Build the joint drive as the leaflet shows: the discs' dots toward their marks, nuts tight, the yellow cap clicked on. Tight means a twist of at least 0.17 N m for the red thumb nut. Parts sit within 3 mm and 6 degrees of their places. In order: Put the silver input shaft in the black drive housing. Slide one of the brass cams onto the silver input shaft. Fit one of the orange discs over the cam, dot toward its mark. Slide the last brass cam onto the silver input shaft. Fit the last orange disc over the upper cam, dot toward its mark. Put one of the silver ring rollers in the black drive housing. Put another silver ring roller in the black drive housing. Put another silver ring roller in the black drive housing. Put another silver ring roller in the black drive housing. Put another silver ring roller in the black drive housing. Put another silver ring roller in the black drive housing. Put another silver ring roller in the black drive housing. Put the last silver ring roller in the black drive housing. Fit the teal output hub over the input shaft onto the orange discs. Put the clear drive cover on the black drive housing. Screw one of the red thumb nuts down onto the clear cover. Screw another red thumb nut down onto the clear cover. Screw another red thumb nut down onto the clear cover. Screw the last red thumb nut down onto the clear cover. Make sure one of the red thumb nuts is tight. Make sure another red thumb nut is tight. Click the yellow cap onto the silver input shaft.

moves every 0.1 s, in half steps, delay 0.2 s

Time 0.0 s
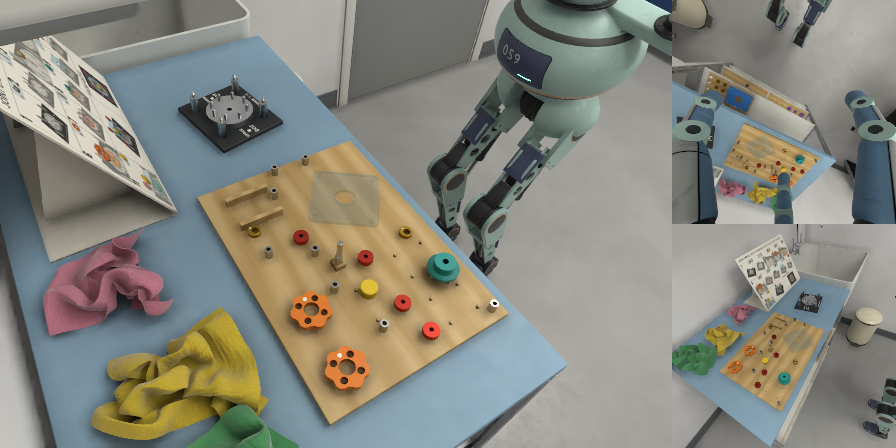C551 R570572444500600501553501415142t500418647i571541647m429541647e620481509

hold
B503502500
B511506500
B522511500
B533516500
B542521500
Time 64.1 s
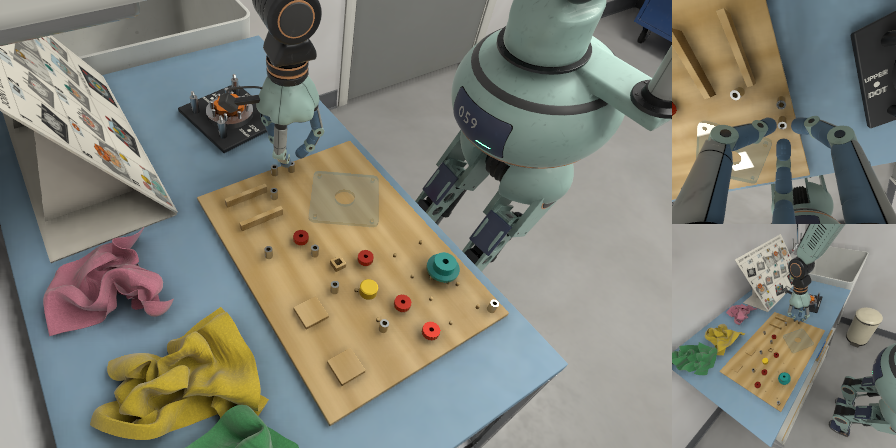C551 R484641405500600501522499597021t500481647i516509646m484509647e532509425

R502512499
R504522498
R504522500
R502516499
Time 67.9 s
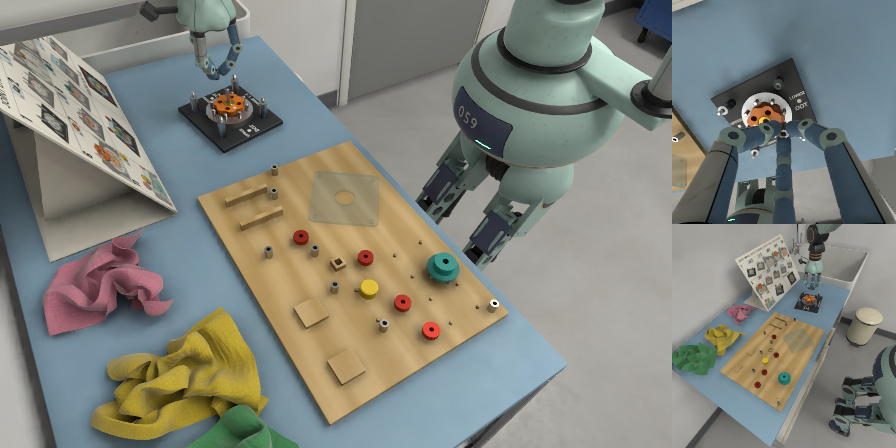C551 R448632447501600500521499598008t500488646i510506646m489506646e518518447

R502514499
hold
hold
hold
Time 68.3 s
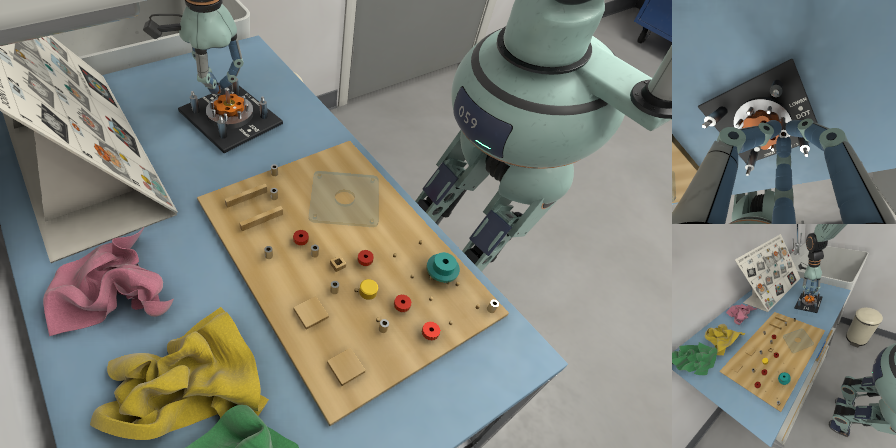C551 R448638447500600501521499598008t500488646i510506646m489506646e516521447

R500502500
R500506500
R500506500
R498504501
R499502498
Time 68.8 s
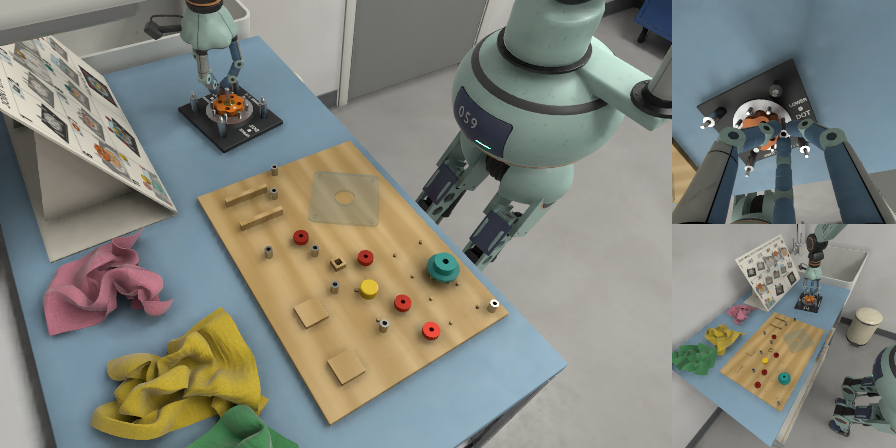C551 R448639447500600501521499598008t500488646i510506646m489506646e516521447

hold
hold
R502500499
R503502501i496498498m504496498
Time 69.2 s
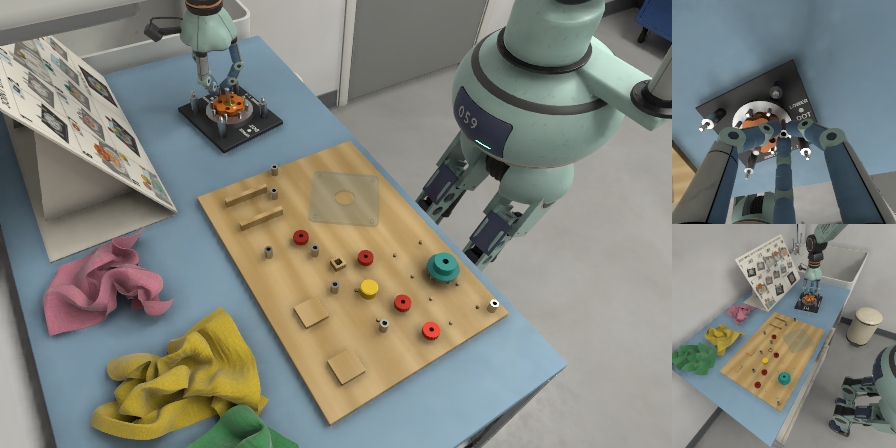C551 R448639447500600501521499598008t500488646i510506646m489506646e515522446

R501502502
R498504501
R498504501
R500504500
hold
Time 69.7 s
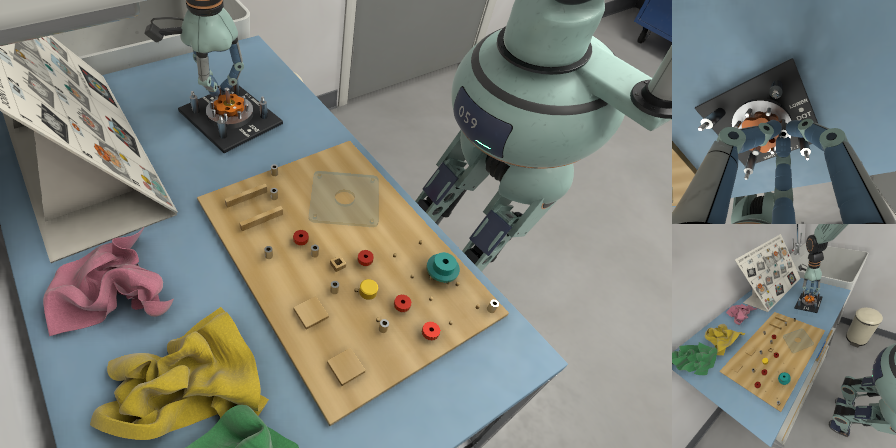C551 R448640447500600501521499598008t500488646i510506646m489506647e515522446

hold
hold
Rt500502499i498499499m502498499
R500502500t500499500i499500500m501500500
Rt500498500i502501500m498501500
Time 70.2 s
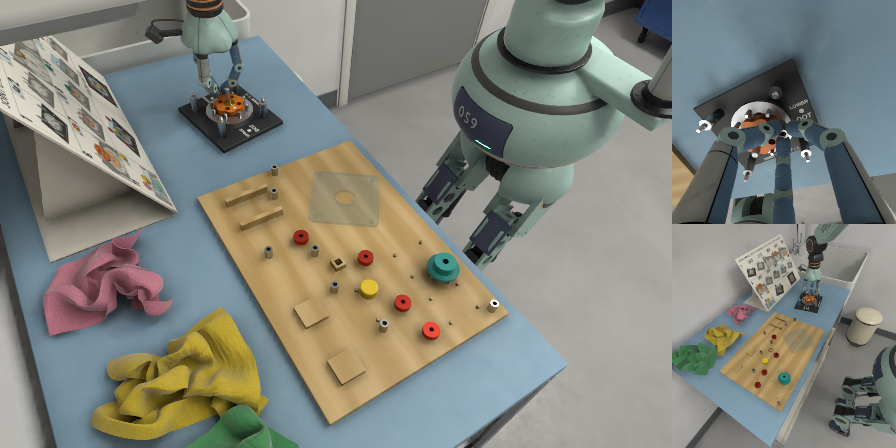C551 R448640447500600501521499598008t500488646i510506646m489505647e515522446

Rt500496500i504502500m496502500
hold
Ri503502500
Ri502501500m499501500
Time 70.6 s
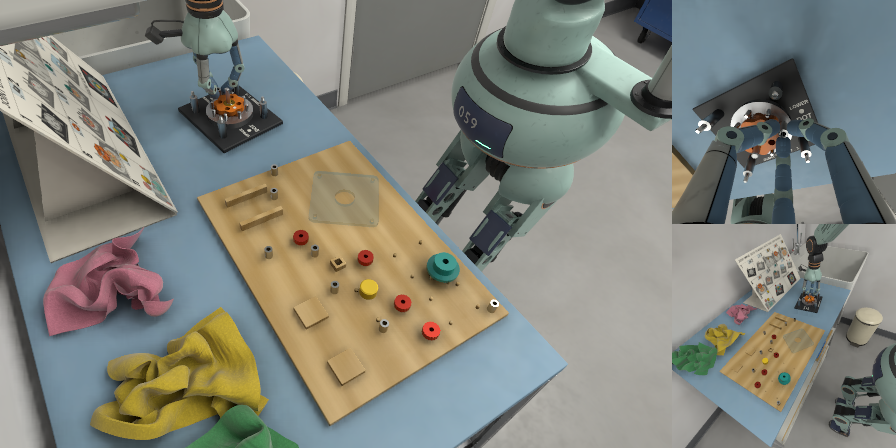C551 R448641447500600501521499598012t500486647i511507647m487506647e515522446

Rm500501500
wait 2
Rt500505500i496497500m505498500
hold
Rt500505500i496497500
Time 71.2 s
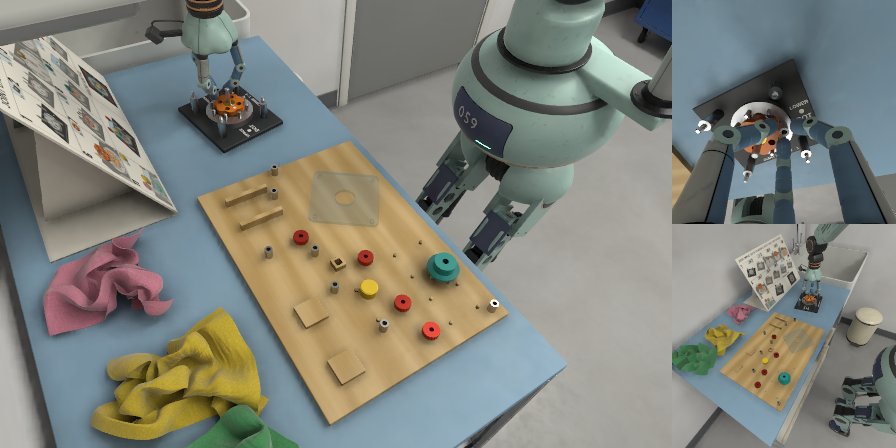C551 R448641447500600501521499598018t500483647i514509647m485508647e515522446

Rt500503499i496498498m504498498
Rt500504498i495497497m505497497
Rt500505498i494497497m506496497
Rm505497498
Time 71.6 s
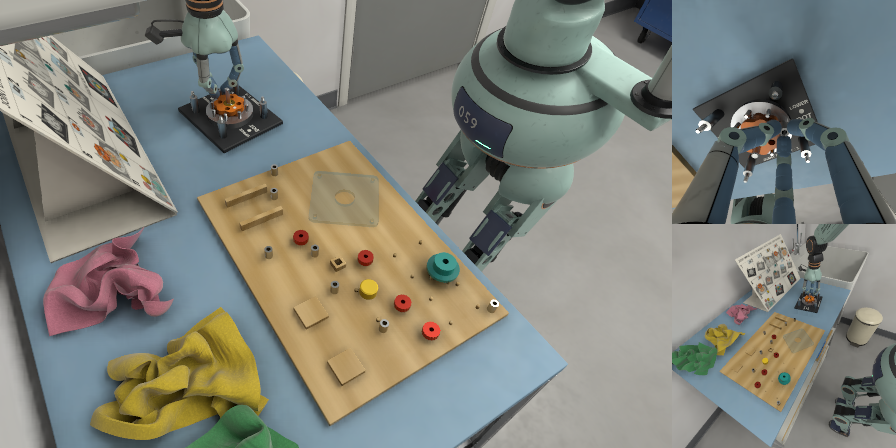C551 R448641447500600501521499598009t500488647i511506647m489506647e515522446

hold
Rt500503498i496497498m504498498
hold
hold
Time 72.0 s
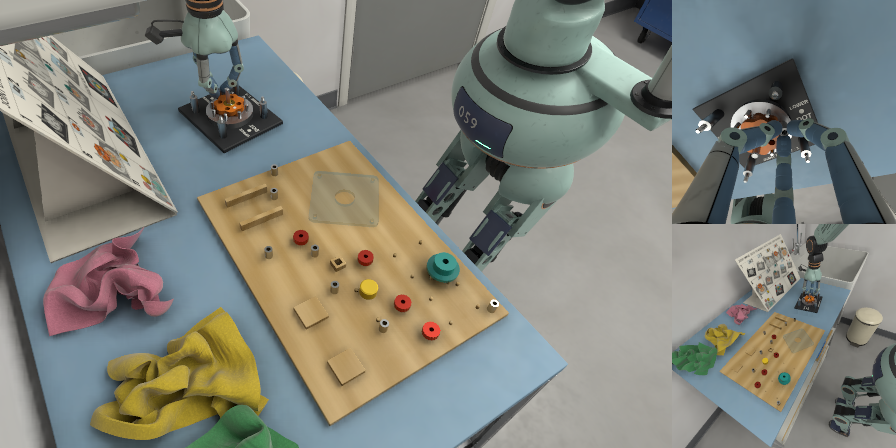C551 R448641447500600501521499598008t500489647i511506646m490506647e515522446

R500498500t500503499
R500496500
R502498499
R504500498
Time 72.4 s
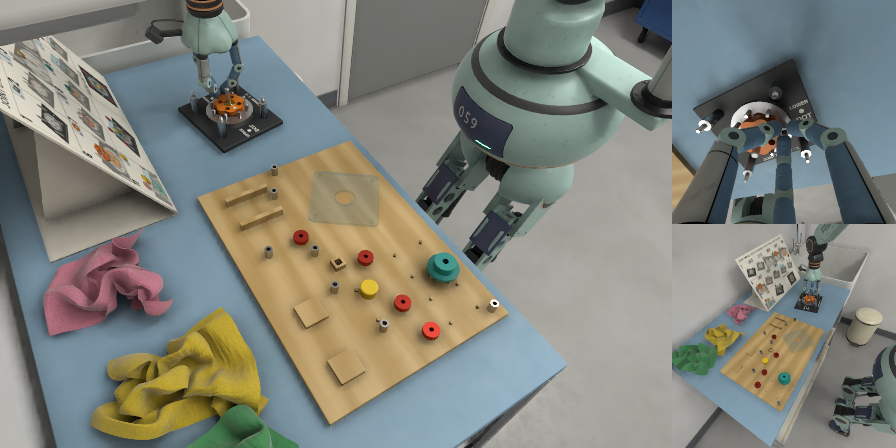C551 R448640447500600501521499598008t500488646i511506646m490506646e515522446

R503502496
R501504497
hold
hold
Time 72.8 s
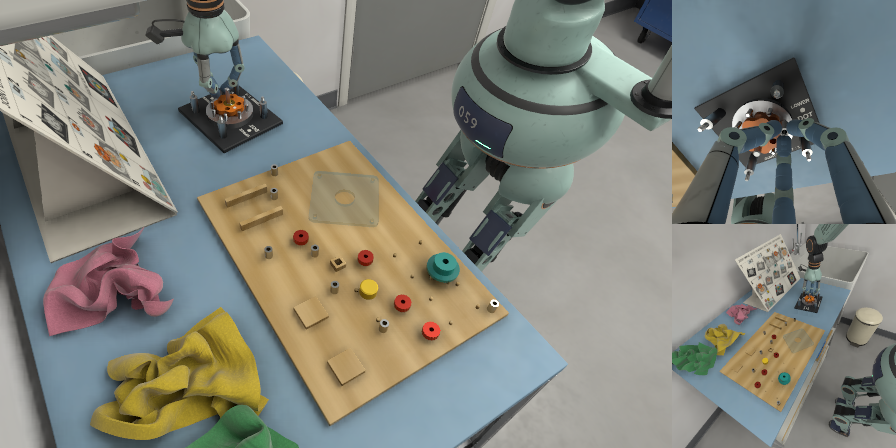C551 R448640447500600501521499598008t500488647i511506646m490506646e515522446

hold
Rt500502499i498499499m502499499
Rt500499500i501500500m499500500
Rt500497500i502501500m498501500
Rt500495500i504502500m496502500
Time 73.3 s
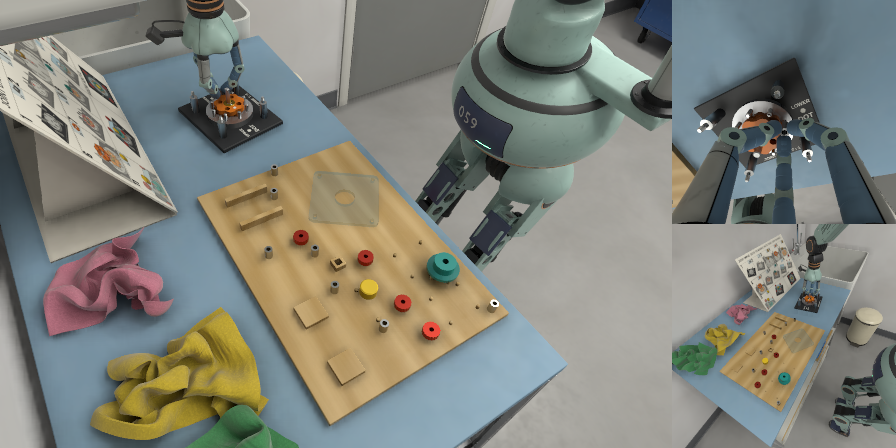C551 R448641447500600501521499598009t500488647i511506647m490506646e515522446

Rt500496500i503502500
hold
hold
Rt500499500
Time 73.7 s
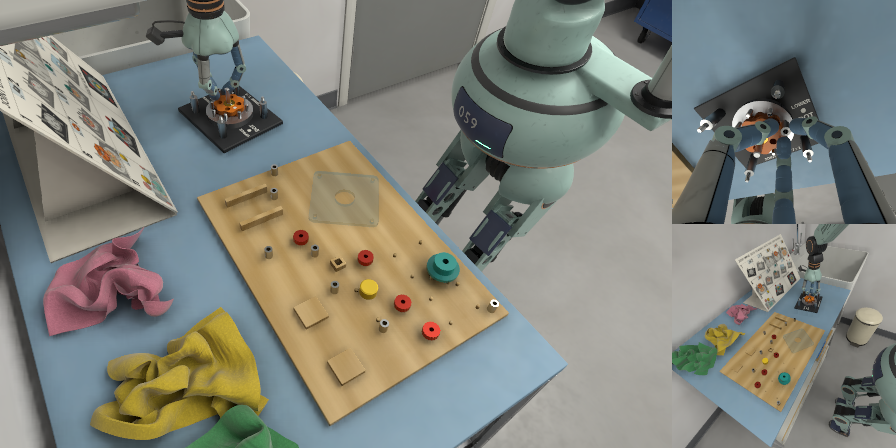C551 R448641447500600501521499598016t500484646i515508647m486508646e515522446

Ri499500500
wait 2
R499500503
R497500504
R497500504
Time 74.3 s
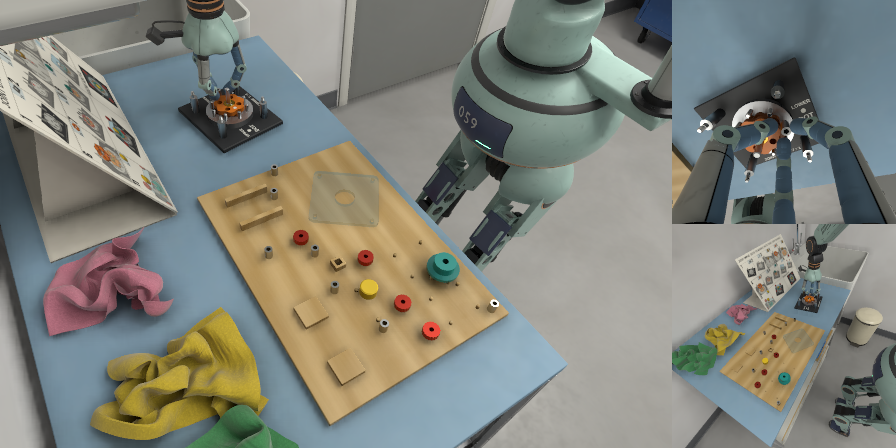C551 R448641447500600501521499598018t500483646i514508647m486508647e515522446

hold
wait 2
Rt500505500i496497500m504498500
hold
Ri496497500m504498500
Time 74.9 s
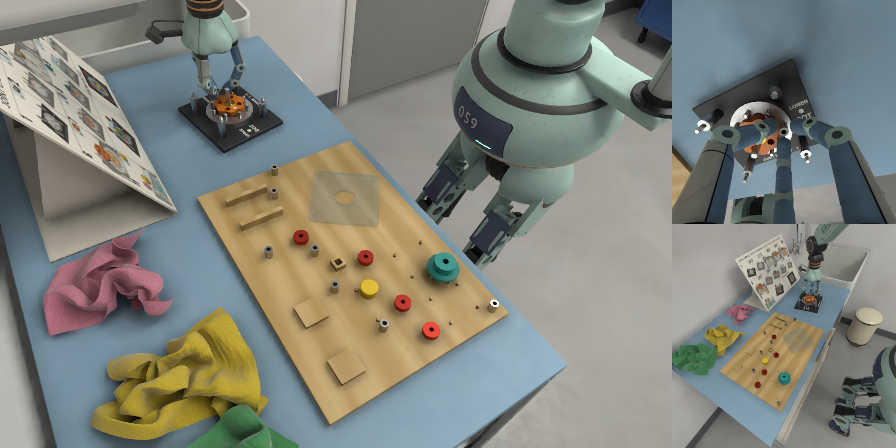C551 R448641447500600501521499598018t500483646i514508647m486508647e515522447

Rt500502499i496498498m503498498
Rt500503498i495498497m504498497
Rt500504498i495497497m505497497
Rm504498499
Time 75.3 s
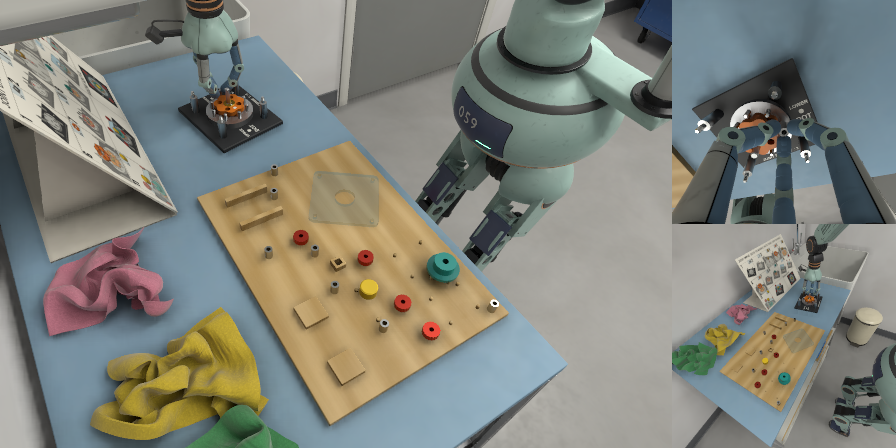C551 R448641447500600501521499598010t500487647i511506647m489506647e515522447

Rt500503499
hold
Rm504498498
hold
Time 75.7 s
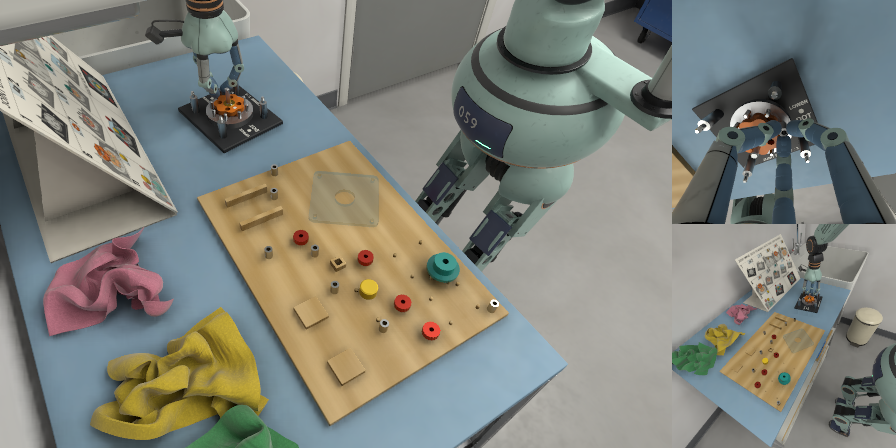C551 R448641447500600501521499598008t500488646i510506646m489506646e515522447

R500498500
R500496500
hold
hold
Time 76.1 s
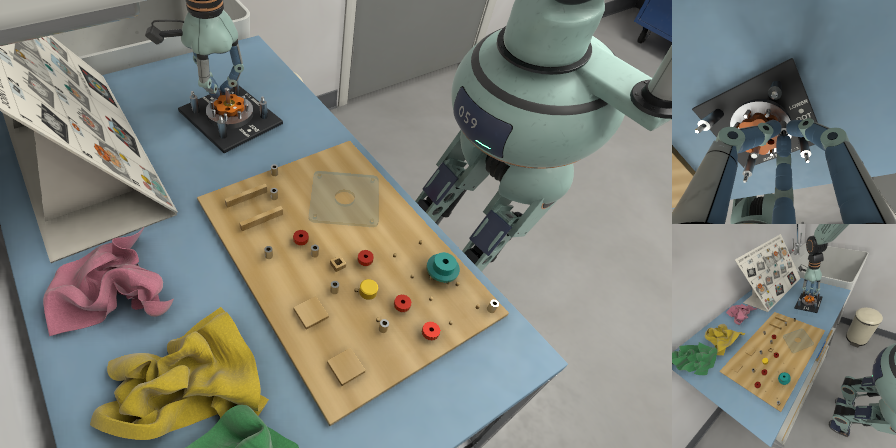C551 R448641447500600501521499598008t500488646i510506646m490506646e515522447

hold
R502502499
R502504499
hold
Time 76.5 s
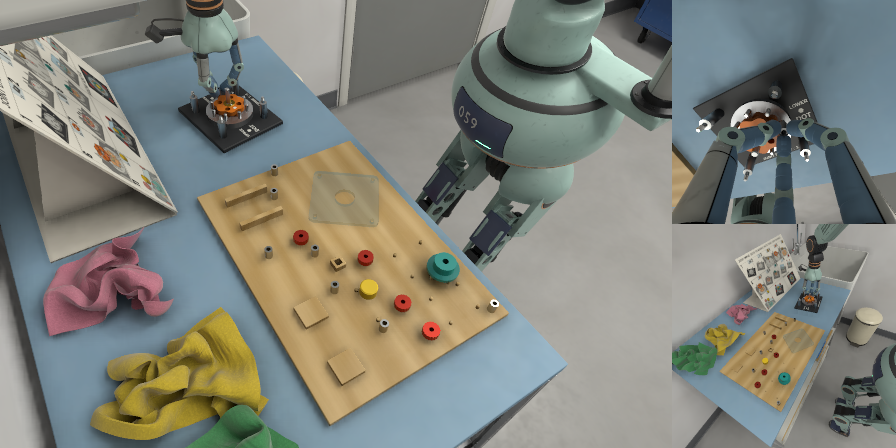C551 R448640447500600501521499598008t500488646i510506646m490506646e515522447

hold
Ri497497499
hold
Rt500502499i498498499m502499499
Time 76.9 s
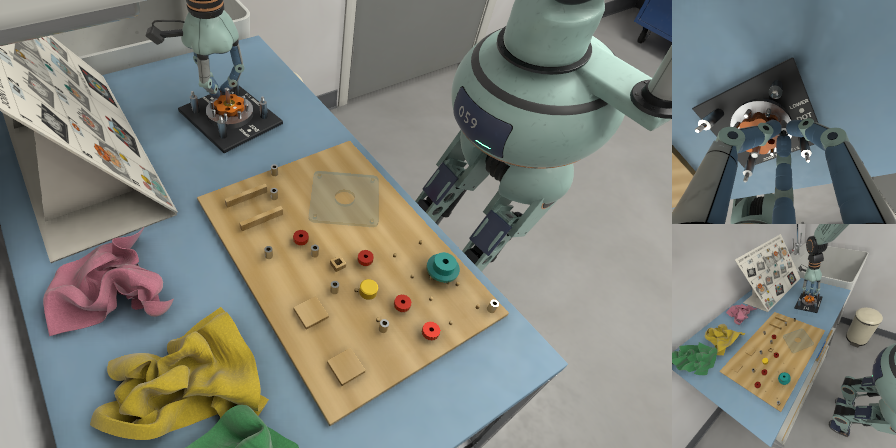C551 R448641447500600501521499598008t500488646i510506646m490506646e515522446

Rt500499500i499500499m499500500
Rt500498500i501501499m498501500
Rt500496500i503502500m497502500
hold
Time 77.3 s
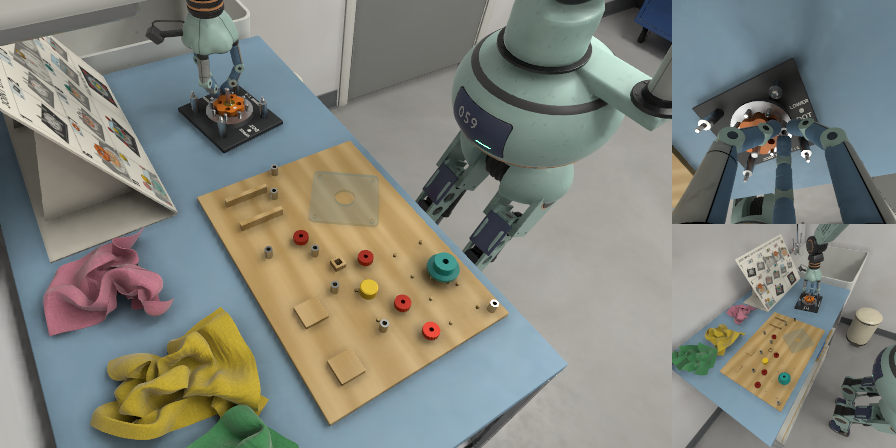C551 R448641447500600501521499598009t500487646i511506647m490506646e515522446

Rt500498500m497502500
Ri501501500
hold
hold
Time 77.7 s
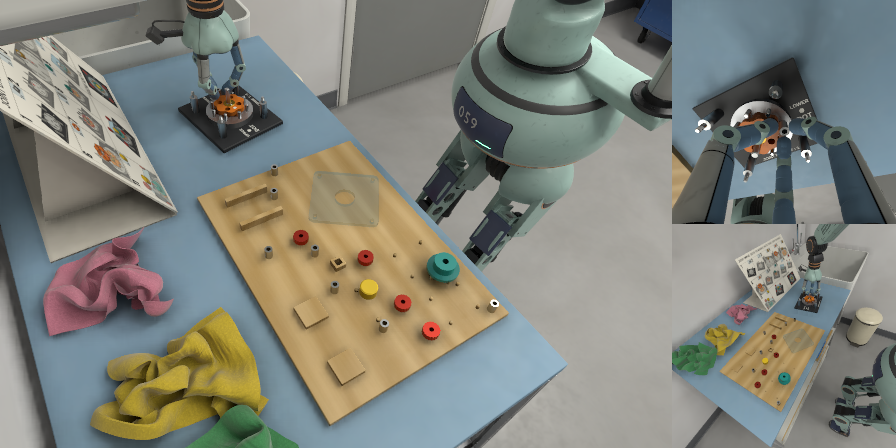C551 R448641447500600501521499598016t500483646i514508647m486508646e515522446

hold
R498500501
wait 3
Rt500504500i496498500m504498500
hold
Rt500505500i496498500
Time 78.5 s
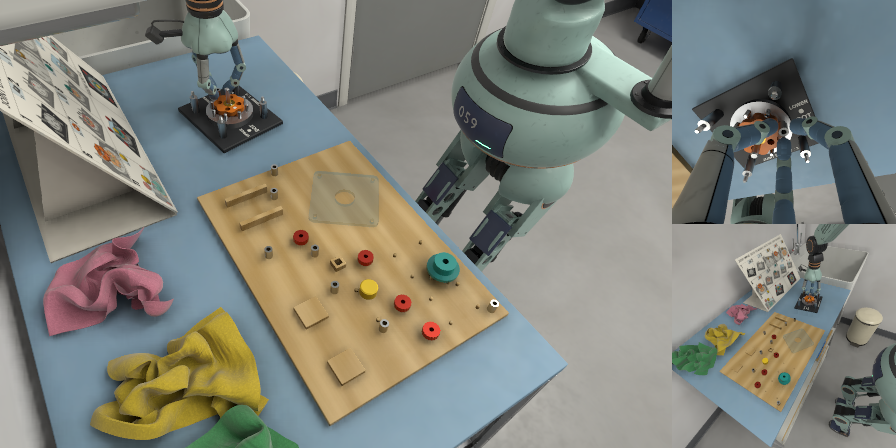C551 R448641447500600501521499598017t500483646i514508647m485508646e515522447

Rt500501499i498499499m502499499
Rt500503499i496497498m503498498
hold
Ri496497498m503498499
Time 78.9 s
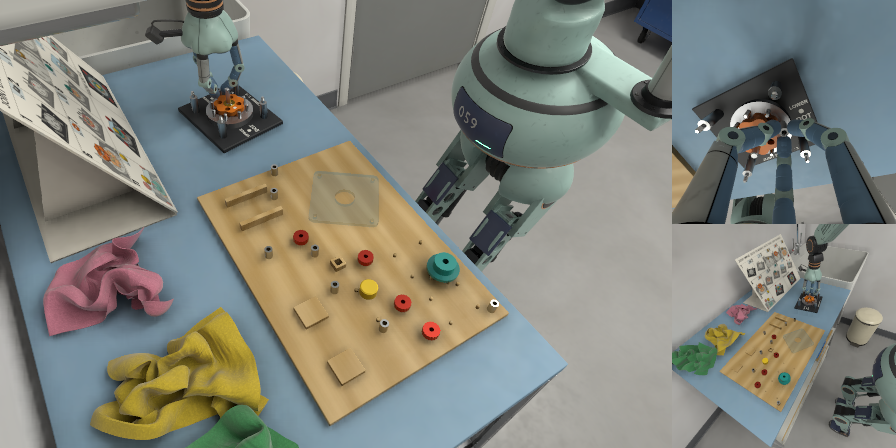C551 R448641447500600501521499598010t500487646i511507647m489507646e515522447

Rt500503499
hold
hold
R500498500
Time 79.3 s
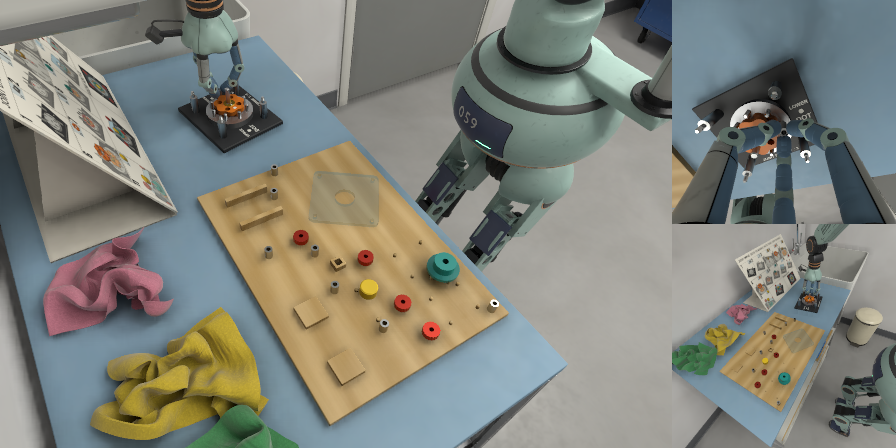C551 R448641447500600501521499598009t500488646i510506646m489506646e515522447

R500496500
R501496497
R502500495
R502502495
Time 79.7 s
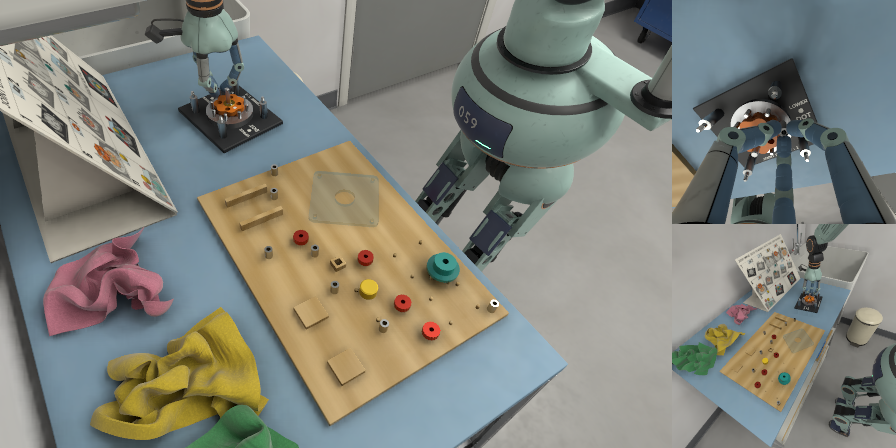C551 R448640447500600501521499598009t500488646i510506646m489506646e515522447

R501504497
hold
hold
Rt500502499i497498499m502499499
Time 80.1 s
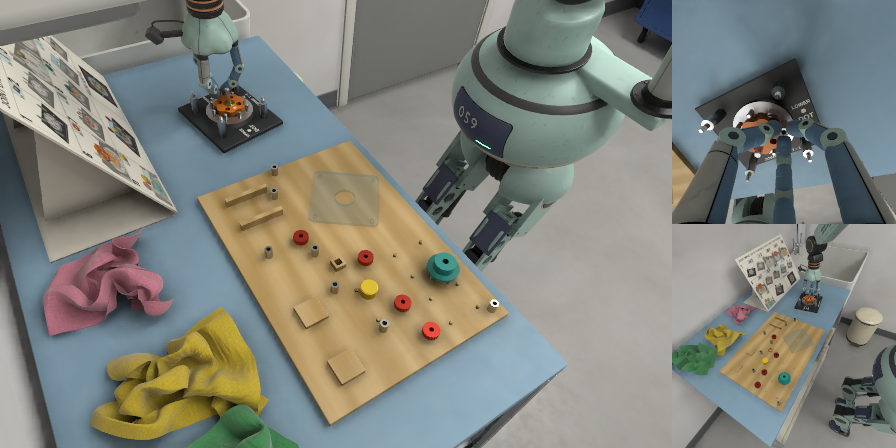C551 R448641446500600501521499598008t500488646i510506646m489506646e515522446

Rt500501500i499499500m501500500
Rt500499500i501501500m499501500
Rt500496500i503502500m497502500
Rm497502500
Rm497501500
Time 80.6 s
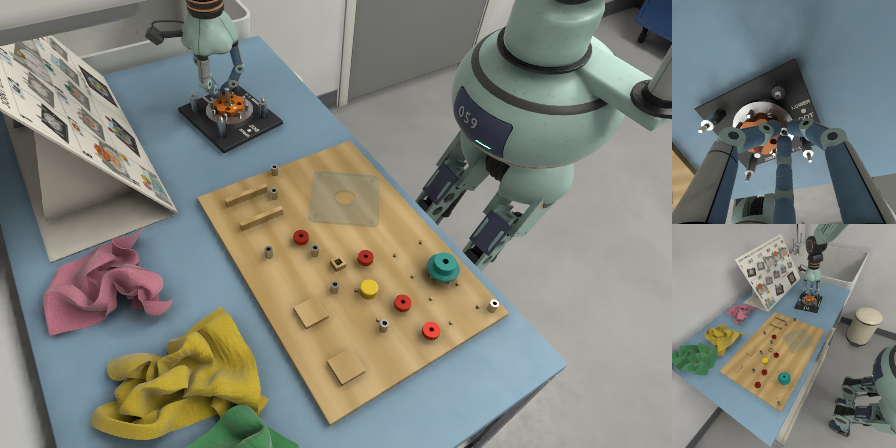C551 R448641446500600501521499598010t500487647i511507647m489507646e515522446

Rt500498500i502501500
hold
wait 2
R500484500t500498500i502501500m498501500
R500466500
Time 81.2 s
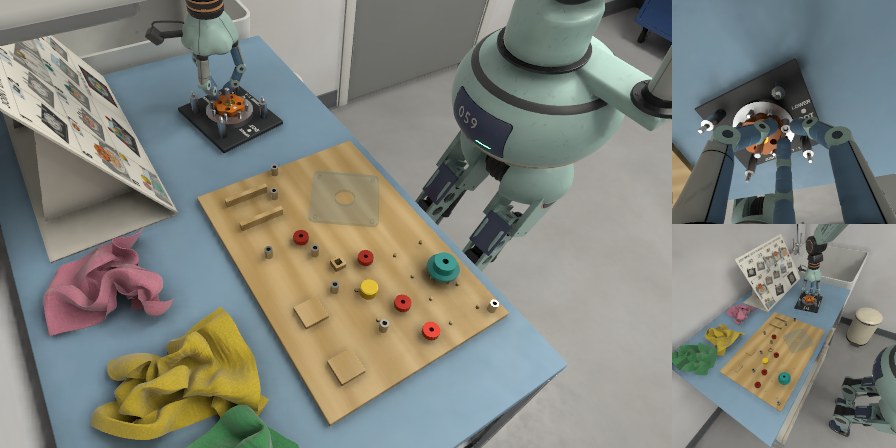C551 R448641446500600501521499598017t500483646i514508647m486508646e515522446

R504450495
R510444485
R528464458499498498500
R545492431499496498500
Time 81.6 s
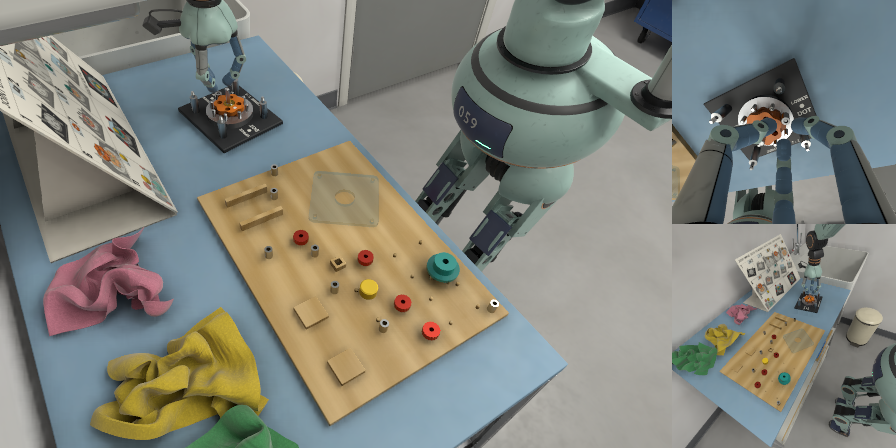C551 R448634446500600501521499598021t500482646i516509647m484509646e518519446

R556510417500496500500
R558516413500496500500
R560520412500496500500
R557520411500496500500
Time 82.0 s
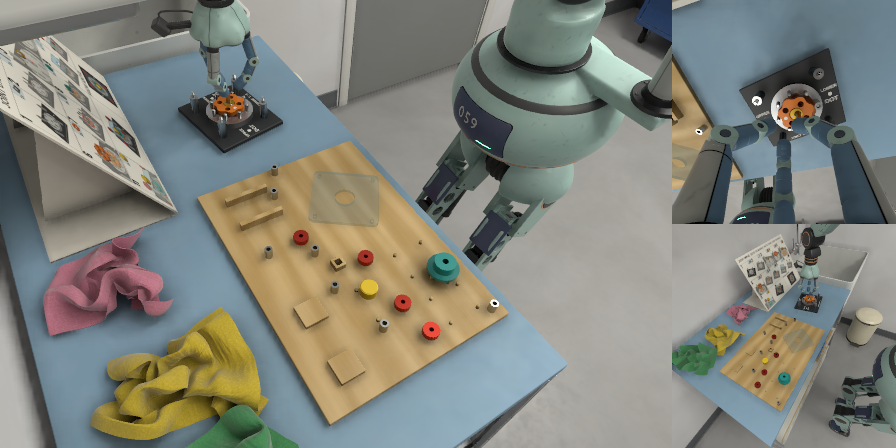C551 R457631433500600501519499598021t500481646i516509647m484509646e524512440

R556520414499496498500
R556520417499496498500
R549522429500496500500
R537524446
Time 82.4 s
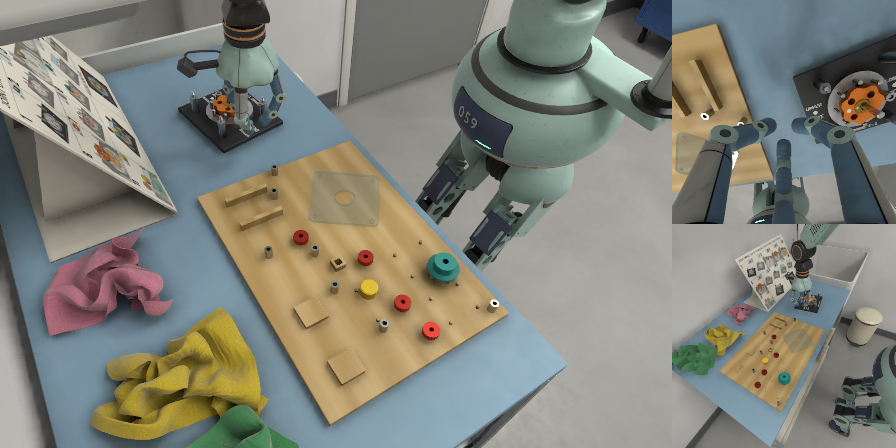C551 R469635414500600501516499599021t500481646i516509647m484509646e528510431

R520524469497498499500
R507522487
R501514497
R502504499500500500500
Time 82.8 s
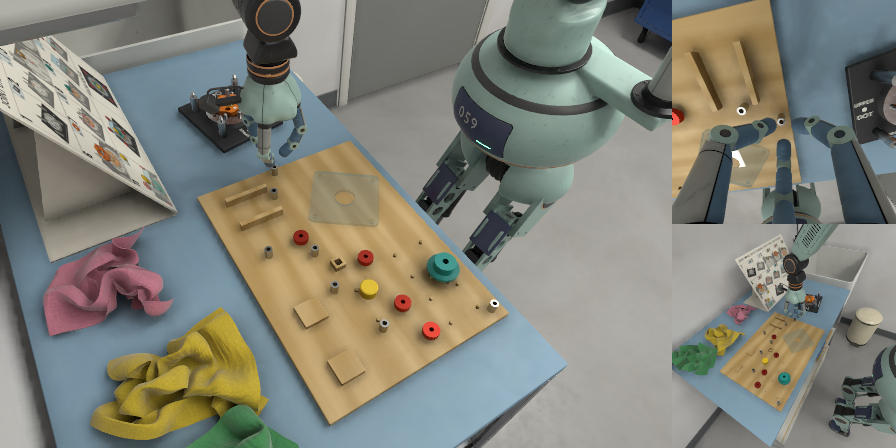C551 R477640402500600501514499599021t500481646i516509647m484509646e530511424

hold
hold
R498510501
R498520501
